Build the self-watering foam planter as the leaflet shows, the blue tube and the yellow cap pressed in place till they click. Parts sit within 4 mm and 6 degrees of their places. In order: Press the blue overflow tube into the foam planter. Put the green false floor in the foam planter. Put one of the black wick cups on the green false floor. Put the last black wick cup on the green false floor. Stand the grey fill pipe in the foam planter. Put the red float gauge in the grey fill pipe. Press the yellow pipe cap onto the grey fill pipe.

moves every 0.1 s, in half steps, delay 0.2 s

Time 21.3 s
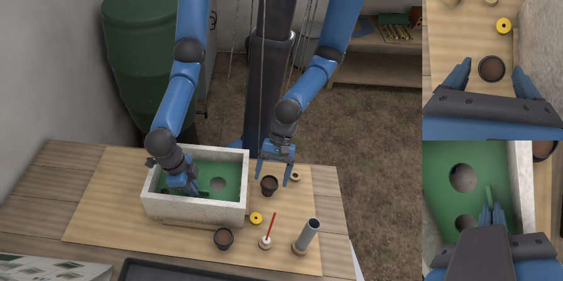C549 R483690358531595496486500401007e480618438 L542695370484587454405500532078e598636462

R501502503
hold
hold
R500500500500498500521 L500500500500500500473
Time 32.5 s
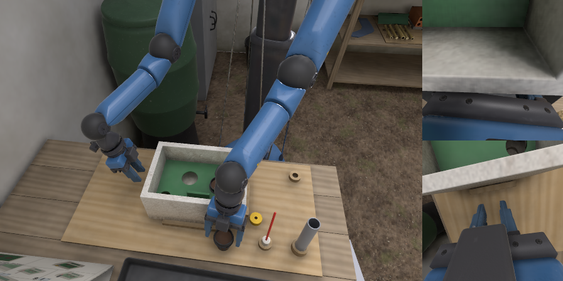C549 R437691377531595495485500401028e461618445 L503696326492597477595500468078e552611400

hold
hold
hold
hold
L502496501
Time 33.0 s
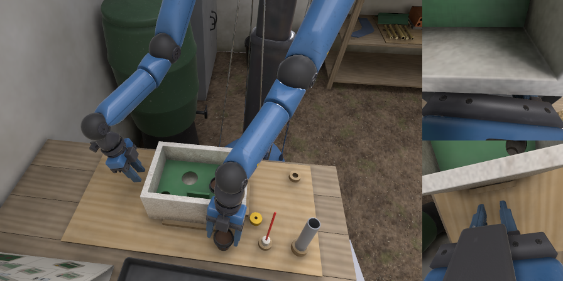C549 R437691377531595495485500401028e461618445 L503696326492597477595500468053e552611400

L500486500
L500472500
L500442500500504500500
L501416503500508500500
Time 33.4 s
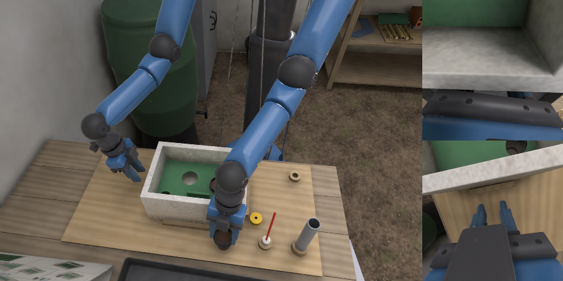C549 R437691377531595495485500401028e461618445 L503694326492597477595500468052e553612401

L500400500500510500500
L500396500500510500500
L499396502500512500500
L499400504501514498500
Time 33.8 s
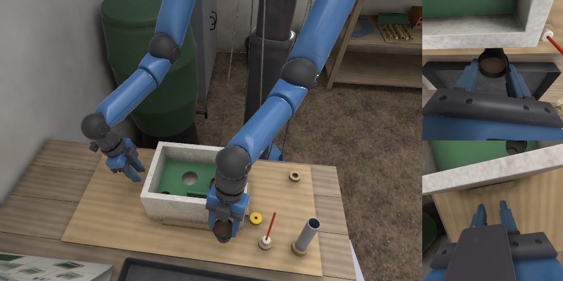C549 R437691377531595495485500401028e461618445 L503678326491597477593500463052e556616404

L491410514501514498500
L483426530500512500500
L473458550500512500500
L465490566500512500500
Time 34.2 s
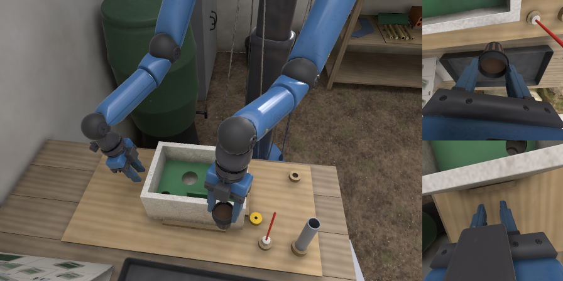C549 R437691376531595495485500401028e461618445 L502655329489597478588500453052e555615405

L459516579500514500500
L455530584500514500500
L454534586500514500500
L456536586502514501500
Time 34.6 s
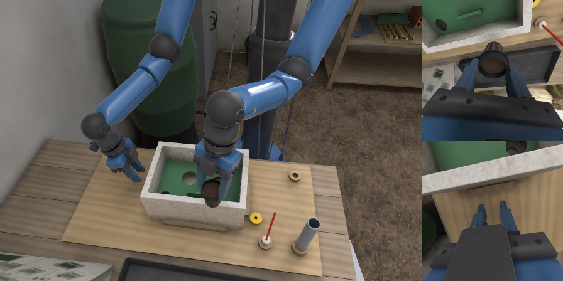C549 R437691377531595495485500401028e461618445 L494654344487597479583500445052e554620413

L456536586502514501500
L457538584500512500500
L459544579500510500500
L465548568500508500500
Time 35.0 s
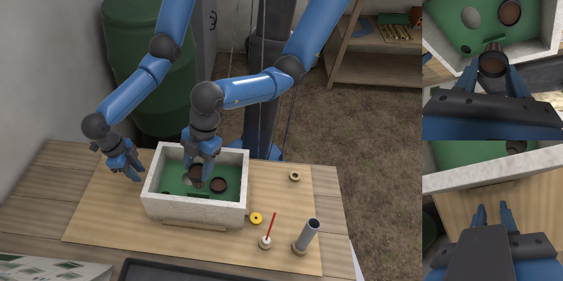C549 R437691377531595495485500401028e461618445 L483662362485597481577500436052e553624423

L478542543502506501500
L491532518
L499518504
L500504500500500500500
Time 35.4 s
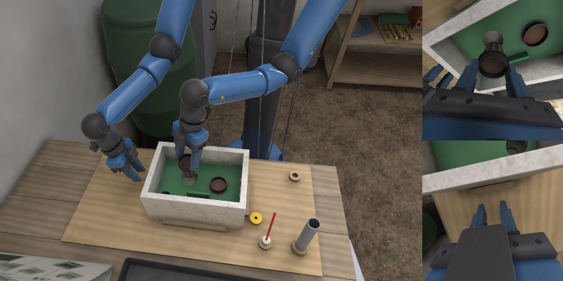C549 R437691377531595495485500401028e461618445 L477672374484597482574500432052e553626428

hold
hold
L502510501
L502524501
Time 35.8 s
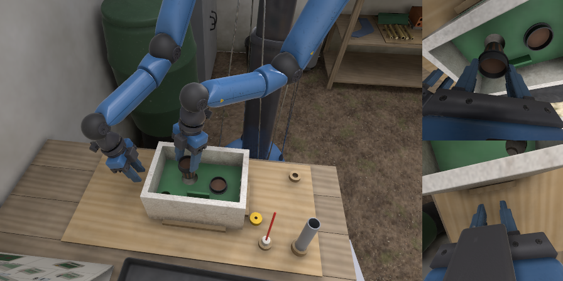C549 R437691377531595495485500401028e461618445 L477673375484597482574500432052e553626428

L502538501
L503544499
L503548499
L500546500
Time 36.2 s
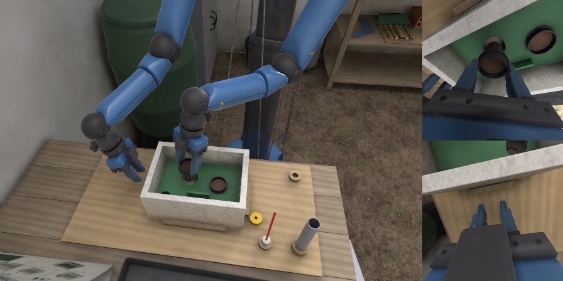C549 R437691377531595495485500401028e461618445 L477680375484597482574500432052e554626428

L499532502
L499518502
L500516500
L500514500
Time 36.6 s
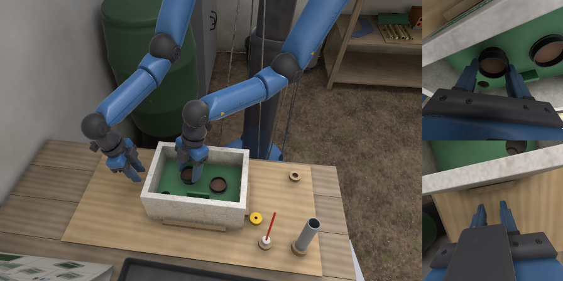C549 R437691377531595495485500401028e461618445 L477688375484597482574500432052e554626428

L500508500
hold
hold
L502500501500500500520
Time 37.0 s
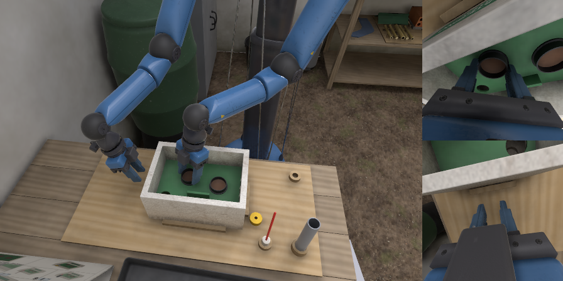C549 R437691377531595495485500401028e461618445 L477691375484597482574500432052e553626428

hold
hold
hold
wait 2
L500496500
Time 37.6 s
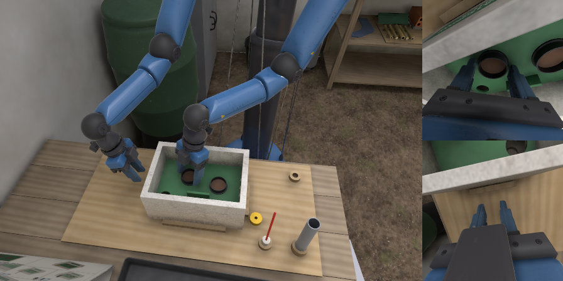C549 R437691377531595495485500401028e461618445 L477691375484597482574500432072e553626428

L499486502
L503472503
L510450502501492503500
L520434497502478505500
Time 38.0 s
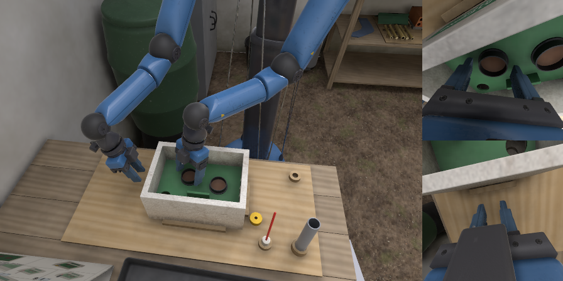C549 R437691377531595495485500401028e461618445 L477688375484597482574500432072e554626428

L545436480503456510500
L569444463505436515500
L581454453508418520500
L585464448510408525500
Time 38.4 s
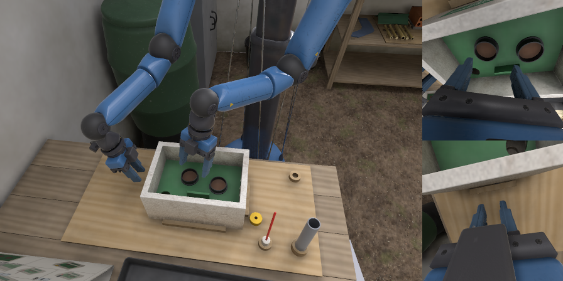C549 R437691377531595495485500401028e461618445 L487674371482596479591508458072e561629430

L582472449511406527500
L577478451511406529500
L574480454511406529500
L571482456512408532500
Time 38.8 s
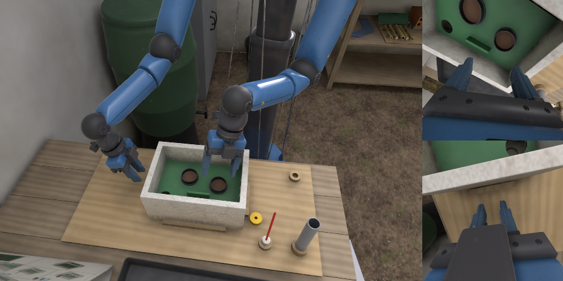C549 R437691377531595495485500401028e461618445 L505667360479594473592528528072e571633431

L569484455511410534500
L571486456513410534500
L572484454514410537500
L572484454515410540500
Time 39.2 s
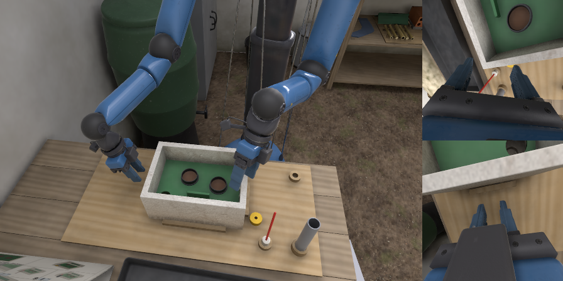C549 R437691377531595495485500401028e461618445 L521664350477591466542541581072e578634433

L575486453515412540500
L577488451517412540500
L583486447517412542500
L587486442516416544500
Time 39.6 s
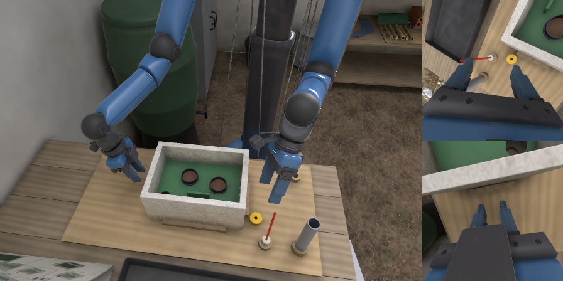C549 R437691377531595495485500401028e461618445 L537661340474588460469532590072e582635433

L587492442515426540500
L579498446514440533500
L555506460507460522500
L528510476502478511500
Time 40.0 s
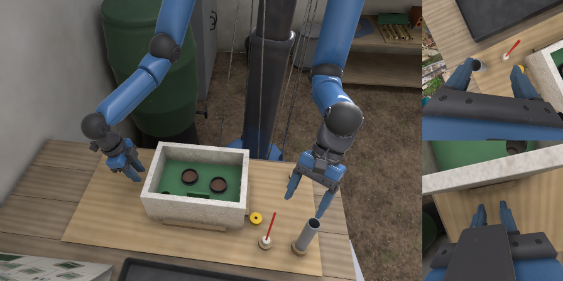C549 R437691377531595495485500401028e461618445 L556659328472585455420505560072e586634429

L509508493501492504500
L501502498500498500500
L499500502
hold
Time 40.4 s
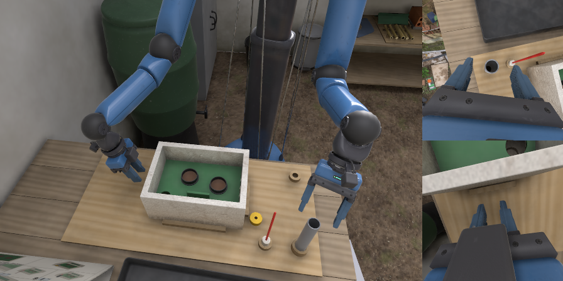C549 R437691377531595495485500401028e461618445 L560661325472584453414500551072e587634428

hold
hold
L499514497500500500490
L496532492
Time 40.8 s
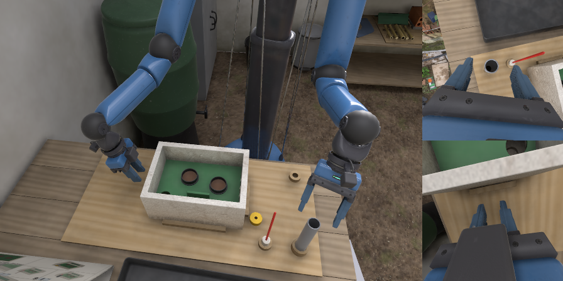C549 R437691377531595495485500401028e461618445 L560661325472584453414500551072e587634428

L495544490
L493548489
L495538492
L498522495
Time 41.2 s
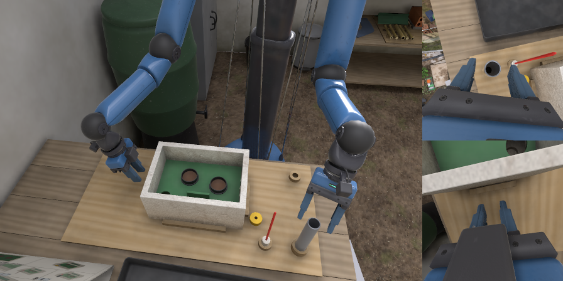C549 R437691377531595495485500401028e461618445 L559668323472584453414500551062e587634428

L499510497
hold
hold
hold
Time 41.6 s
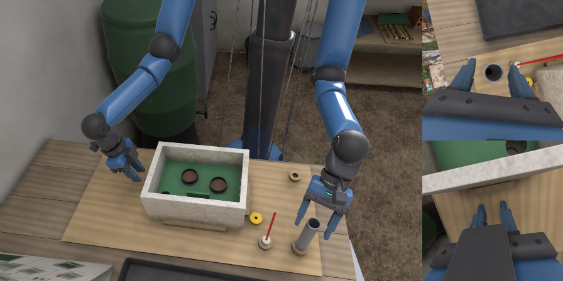C549 R437691377531595495485500401028e461618445 L559673322472584453414500551062e587634428

L500498500500500500464
hold
hold
hold
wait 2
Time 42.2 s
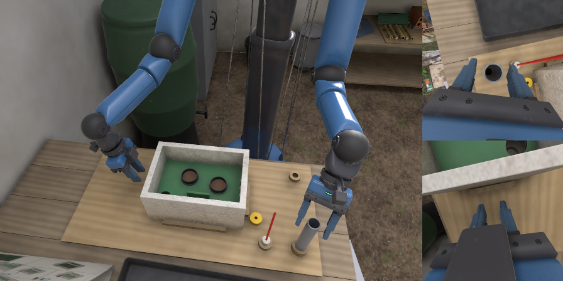C549 R437691377531595495485500401028e461618445 L559673322472584453414500551044e587634428

hold
hold
L500494500500500500494
L500484500
L500466500
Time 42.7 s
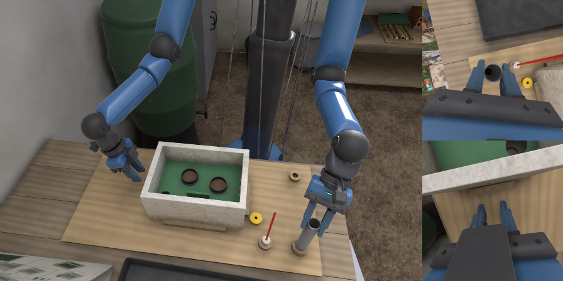C549 R437691377531595495485500401028e461618445 L559672322472584453414500551031e587634427

L499446502500502500500
L499420504500506500500
L496398505500512500500
L481392517500518500500
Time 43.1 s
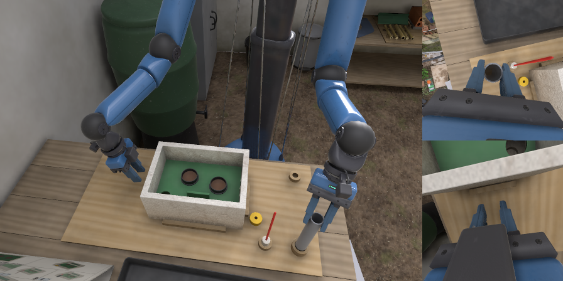C549 R437691377531595495485500401028e461618445 L558663322472584453415500552031e587634426

L462398533500522500500
L443416552502526501500
L424440570502528501500
L413462581500530500500
